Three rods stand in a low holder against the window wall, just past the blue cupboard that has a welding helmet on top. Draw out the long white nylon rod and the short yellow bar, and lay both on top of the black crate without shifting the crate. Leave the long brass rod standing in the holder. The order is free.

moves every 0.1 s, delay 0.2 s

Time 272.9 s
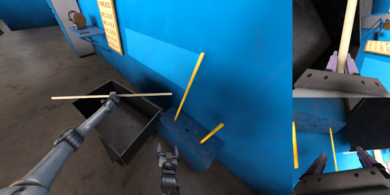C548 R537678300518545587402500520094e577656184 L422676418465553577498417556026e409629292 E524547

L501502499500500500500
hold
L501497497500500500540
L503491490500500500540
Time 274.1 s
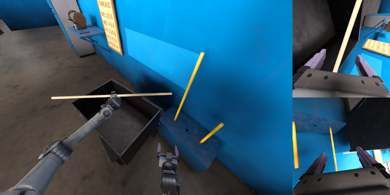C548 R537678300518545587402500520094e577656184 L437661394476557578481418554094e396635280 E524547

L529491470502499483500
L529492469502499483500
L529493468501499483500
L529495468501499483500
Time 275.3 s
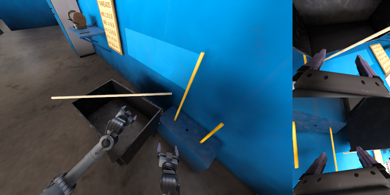C548 R537678300518545587402500520094e577656184 L475654350519558580426455550094e404656250 E524547

L527505466499499484500
L527507466499499483500e508506469
L526507467499500484500
L523507469498500486500
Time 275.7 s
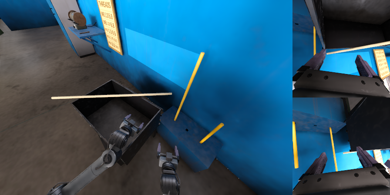C548 R537678300518545587402500520094e577656184 L487656335531553579416477549094e405658241 E524547

L519507475498500488500
L515506480499499490500
L510504486500500494500
L505502494500500497500
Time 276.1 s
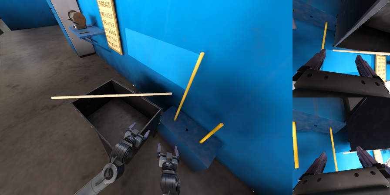C548 R537678300518545587402500520094e577656184 L496659322541548578413496549094e408660227 E524547

hold
hold
hold
hold
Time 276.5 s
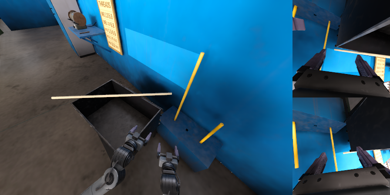C548 R537678300518545587402500520094e577656184 L498660319543546578412500548094e408660223 E524547

L501500500
hold
hold
L500500500
hold
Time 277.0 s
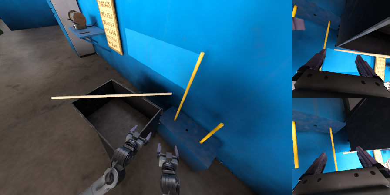C548 R537678300518545587402500520094e577656184 L498660320543546578413500548094e408660223 E524547

hold
B502497498
B508492492
B516485483
B525477475
B532470468
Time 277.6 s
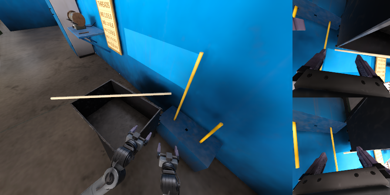C548 R536678300518545587402500520094e577656185 L497660319543546578413500549094e409660224 E524547

B538464463
B542459458
B545456455
B546455454
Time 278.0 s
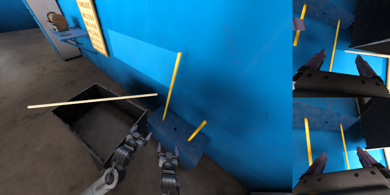C548 R537678300518545587402500521094e577656184 L498660320543546578413500549094e409660223 E524547

B545457455
B543459456
B540462460
B535467465
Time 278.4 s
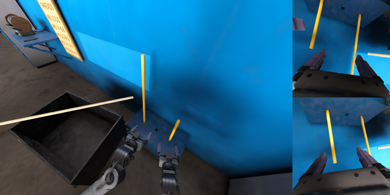C548 R537678300518545587402500520094e577656184 L498660320543546578412500548094e408660223 E524547

B528473471
B521480479
B513488488
hold
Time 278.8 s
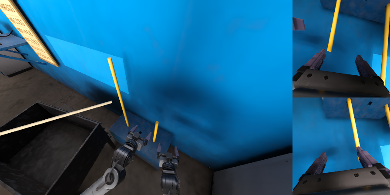C548 R537678300518545587402500520094e576656184 L498660320543546578412500548094e408660223 E524547

hold
hold
hold
hold
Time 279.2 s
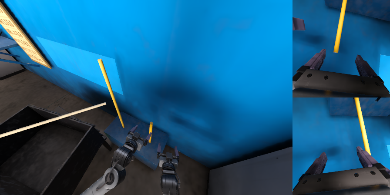C548 R537678300518545587402500520094e577656184 L498660320543546578412500548094e409660223 E524547

hold
hold
hold
hold
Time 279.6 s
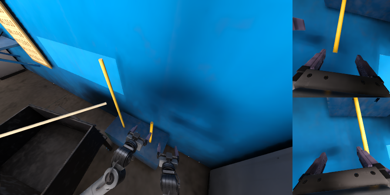C548 R537678300518545587402500520094e577656184 L498660320543546578413500548094e408660223 E524547

hold
R502497504501500500467 L501510501501500499467
R501495507502499500500 L501521502502500499500
R499494510503499500500 L500529502502500499500
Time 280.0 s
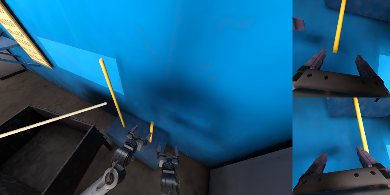C548 R537678300518545587402500520094e577656184 L498660320543546578413500548094e409660223 E524547

R499492511503499499500 L500535502503499499500
R496491513503498499500 L502541503504499498500
R494491515504498500500 L504545503504500498500
R490492516505498500500 L505547503504500498500
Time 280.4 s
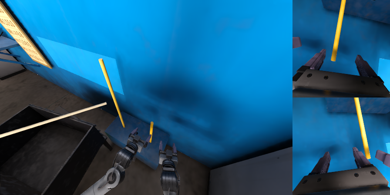C548 R537675304517542589402500519064e577655186 L498672321543542580412500548094e406659221 E524547

R486493515505498499500 L505547503504499498500
R482493514504498499500 L505547502504499498500
R478494515504498499500 L506547502504499498500
R474496515505498499500e484501517 L508546502503499498500
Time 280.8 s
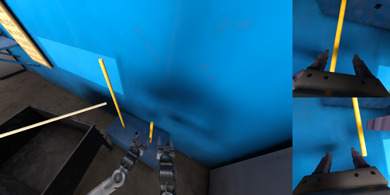C548 R532672311515536592401500516061e574656191 L500693322544536583412500547068e408659221 E524547

R472497515505498500500 L510545502504499498500
R474499518504498500500 L512542507504500498500
R476502522503498500500 L513537512503500499500
R480504526503499499500 L514531517502499499500
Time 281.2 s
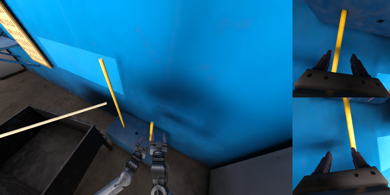C548 R522670318513529595401500513061e567657198 L504714323544529585411500546061e418662223 E524547

R485504529502499499500 L514525521
R493506530 L514517524500500500500
R500507529 L513511525
R502506525e495493517 L512507523
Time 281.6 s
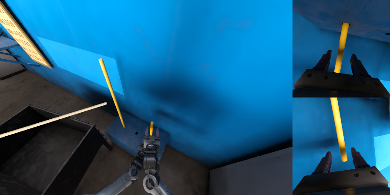C548 R513671329511524596401500511061e557656207 L510728330544524587411500545061e434663232 E524547

R502506520 L509506519
R502504514 L506504513
R501503509 L504503508
L502502503
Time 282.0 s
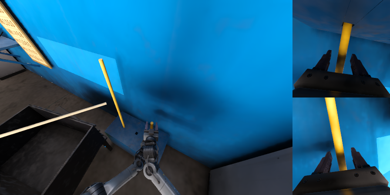C548 R513674341511524596401501511061e553653214 L516731340544524587411500545061e444661242 E524547

R500501501
hold
R500500500500500500460 L499500500500500500460
R500500499500500501460 L499500500500500500460
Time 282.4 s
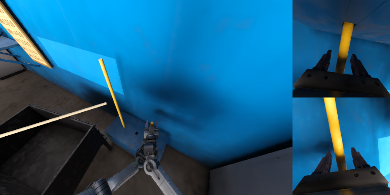C548 R514675343511525596401500511061e553652216 L517732342544524586411500545061e447660245 E524547

R500500499500500500460 L500500500500500500460
R500500500500500500500
R500500500500500500460
R500500500500500500460 L500500500500500500460
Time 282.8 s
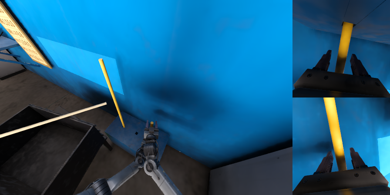C548 R514675343511525596401500511047e553652216 L517732342544524586411500545054e447660245 E524547

L500500500500500500467
hold
hold
hold
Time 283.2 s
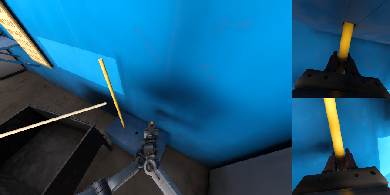C548 R514675343511525596401500511026e553652216 L517732342544524586411500545026e447660245 E524547

R500499500 L499499500
R500495500 L499495501
R500489500 L499489501
R500477502 L500477502
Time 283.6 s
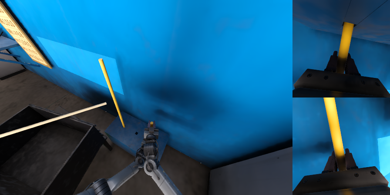C548 R513674343511525596401500511026e553652216 L517732342544524586411500545026e447660244 E524547

R500468503 L500468503
R499458503e508494507 L500458503
R500450502e509493509 L500452503e473503491
R500447502e506493510 L500447503
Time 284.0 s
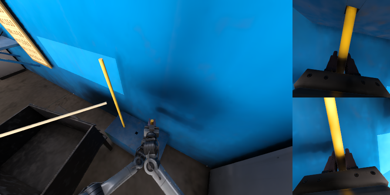C548 R514665343510526596401500511026e554652217 L517722342544526586411500545026e440662241 E524547

R500448503e504492511 L500449503
R500448503e503490513 L500449503
R500449503e502490515 L500450503
R500449503e501489516 L500449503
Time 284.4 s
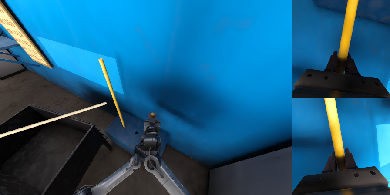C548 R514644343511526596401500511026e557649221 L517701342544526586411500545026e430663237 E524547

R500449502e501487517 L500450503
R501449502e500485518 L501450503
R501450503e500483519 L500450503
R500449502e500480521 L500450503
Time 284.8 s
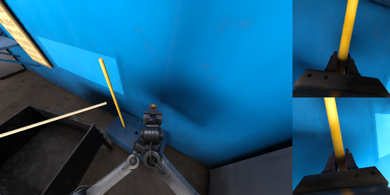C548 R513623343510526596401500511026e557644228 L516680342544526586411500545026e426662237 E524547

R501451502e500479521 L501451503
R500456502e500481518 L501456503
R500462502e500482516 L501463503
R500470502 L500471502
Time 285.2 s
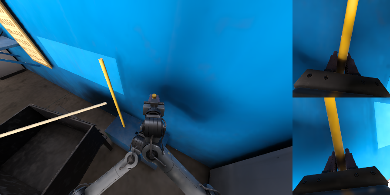C548 R514602343510526596401500511026e557635237 L517659342544526586411500545026e426662238 E524547

R500477501 L500478502
R500487501 L501487501
hold
hold
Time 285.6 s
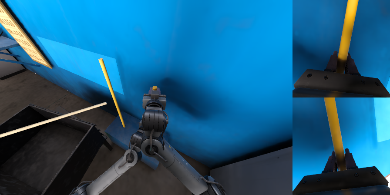C548 R513591343511525596401500511026e557628243 L516648342544525586411499545026e428662241 E524547

L500498501
R501497501 L499498501
R503496497502500503500 L497497498502500502500
R505496490503500505500 L495497494503500504500
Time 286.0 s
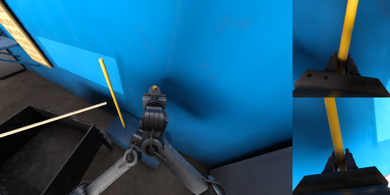C548 R513591343511525596401500511026e557628243 L517648342544525586411500545026e429662241 E524547

R507496483504501507500 L493496490504501506500
R509496478506501509500 L491495487505501508500
R512496474507501512500 L488494485506501511500
R514498471507501514500 L486493484507501513500
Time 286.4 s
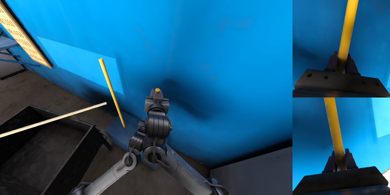C548 R516590337509521597401491511026e560629242 L514648339542525587412490546026e426662240 E524547

R515499470508501515500 L485492485508501514500
R515501471508501515500 L485492486508501515500
R514502473508501515500 L485491488508501515500
R514504475508501515500 L485491489508501515500
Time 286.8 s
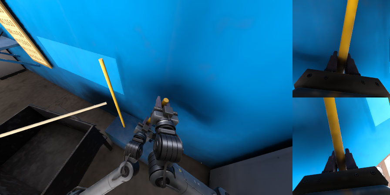C548 R521590323507512599406469510026e567635235 L507645331538524589417466544026e421662236 E524547

R513506477507501515500 L486490491508501514500
R513508479507501515500 L486490493508501515500
R513510481507501516500 L486489495508501515500
R512511483507500516500 L487488497508501515500
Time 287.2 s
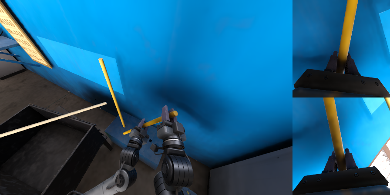C548 R526593312506501600415447506026e571644222 L501642326534522592428444540026e417662233 E524547

R511513485507500515500 L487488499508501515500
R510515487506500515500 L488489500508501515500
R509517490506500516500 L488488502508500515500
R508518493506500516500 L488488504508500516500
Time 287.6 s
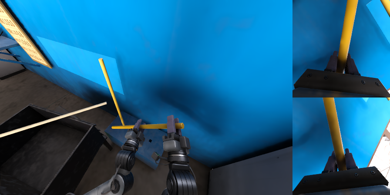C548 R531598304508491599430429499026e577649207 L495639323530518593444424533026e414661231 E524547

R507521496506500516500 L489488507508500516500
R506523499506500517500e506502481 L489488509508501516500
R504524502506500517500e503502486 L490488511508501516500
R503525505506499517500 L491488513508500516500
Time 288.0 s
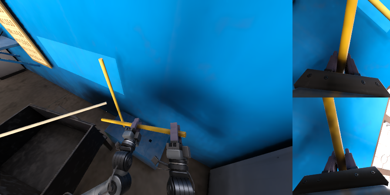C548 R534607301512482598448415491026e581652196 L490636324527515595463410525026e412661232 E524547

R503527509506499517500 L492489516508500517500
R502528512505499517500 L493490517508500516500e493497518
R500526514504499515500 L494492517507500514500
R499523514504499513500 L496493517506500512500
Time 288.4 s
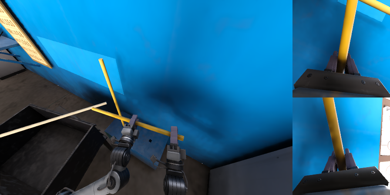C548 R536617303517475595469407481026e580653192 L487633329524511596485402515026e409660236 E524547

R498519512503499510500 L497494514505500510500
R498515509501499508500 L498495510504500507500
R499509505500499505500
L500496502501501502500
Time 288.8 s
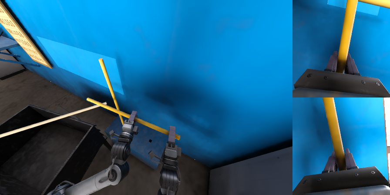C548 R536626308521471593483405474026e574656192 L485632334523507597500400508026e407658242 E524547

hold
hold
B499500501
L500495502 B496502507
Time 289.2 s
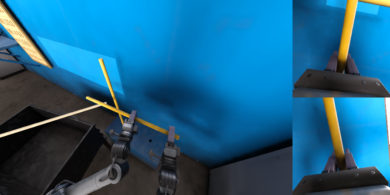C548 R536627308522472593485404475026e573656192 L485632335523508597502400507026e407658243 E524547

B488504517
B479506530
B471509542
B464511553
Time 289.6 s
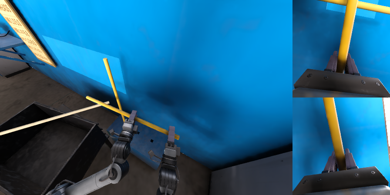C548 R537627309522472593485404474026e573656192 L486632336523507597502400507026e407658244 E524547

B459512561
B454513567
B451513571
B449513574
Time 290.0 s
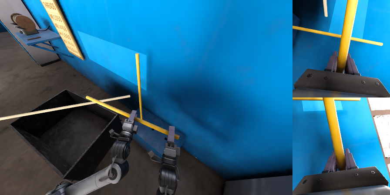C548 R536627308522472593486404475026e574656192 L485632335523507597502400507026e410658246 E524547

B449514574
B451514572
B454512568
B458511561
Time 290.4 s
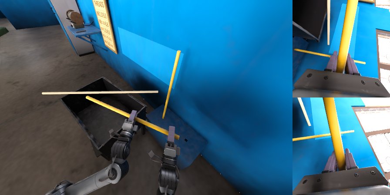C548 R536627308522472593486404475026e575656192 L485632335523507597502400507026e410658247 E524547

B464510553
B471509543
B479507532
B487504520
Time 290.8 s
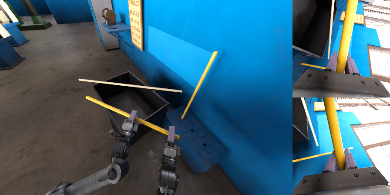C548 R536628308522472594486404475026e574656192 L485632335523508597502400507026e409658246 E524547

B495502508
hold
hold
L501495503501500501500
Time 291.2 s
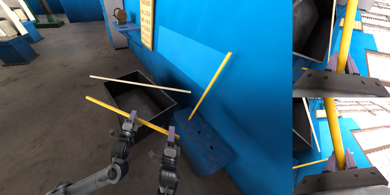C548 R536627308522472594486404475026e573656192 L485632335523507597502400507026e407658243 E524547

hold
hold
hold
hold
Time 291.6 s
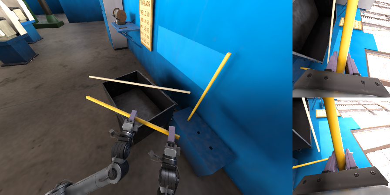C548 R536627308522472593486404475026e573656192 L485632335523507597502400507026e406658243 E524547

hold
R496501509499500501500 L496502508499500501500
R492506516497500502500 L491507515497500502500
R488511524496500503500 L487510522496500503500
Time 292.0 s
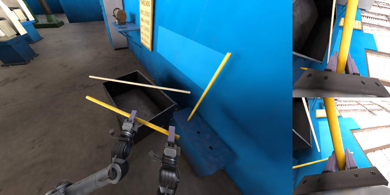C548 R536627309522472594486404475026e572656192 L485632335523507597502400507026e406658243 E524547

R487515530495500505500 L486512528495499505500
R487519536493500505500 L486516534493499506500
R488522540491499506500e478498524 L487520539491499507500
R490525543490499507500e481495525 L489523541489499508500
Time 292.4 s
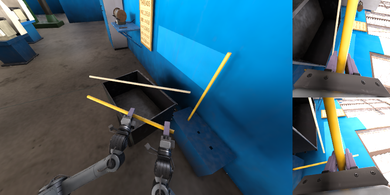C548 R532634319523481595489402483026e567657198 L480639345523516596505401515026e401655248 E524547

R494526543490499507500e483493524 L493523541489499508500
R502527542489499507500e488492522 L501524540488499508500
R509527540488499508500e493492520 L507524538487499508500
R514526533490499507500e497493516 L513523531489499508500
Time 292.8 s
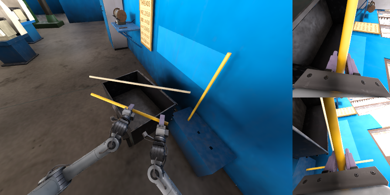C548 R529646337523499597497400500026e558655209 L478651363520534592513406532026e399651257 E524547

R516525526492500506500e499494511 L515521524491499507500
R514524519494500505500e500496507 L513520517493499506500
R510522513496500504500e500498504 L509517511495500504500
R505519507 L504514505498500503500
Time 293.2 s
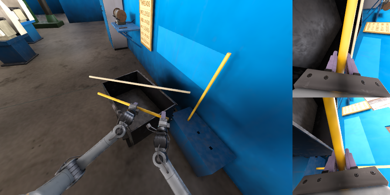C548 R535658350522516596504401516026e556652217 L484663375516550585520414546026e411652265 E524547

R501516503500500502500 L500511502
R499516502 L498510501
R500516502 L498510501
R500514502 L499508501
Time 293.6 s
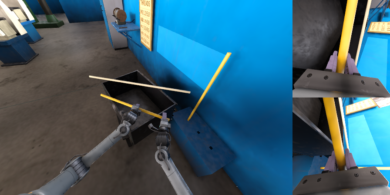C548 R538666352522520596506402519026e556651218 L486671377515553584522416549026e416652267 E524547

R501511502 L500507501
R501507502 L500506501
R500504502 L500505501
hold
